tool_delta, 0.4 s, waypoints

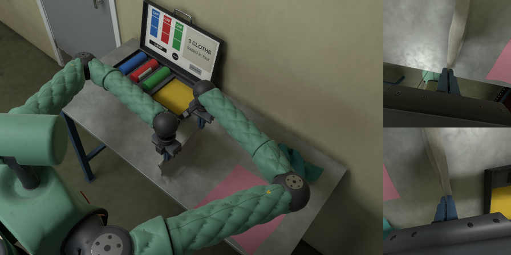R 82 1199 940, 0 100 1, -79 0 61, 2. L -56 1198 775, 0 100 0, 77 0 -64, 2. Base. Camera 1317, 3 79 61, 100 -3 0

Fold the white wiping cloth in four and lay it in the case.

R500456476500500503503 L497544477500500500503
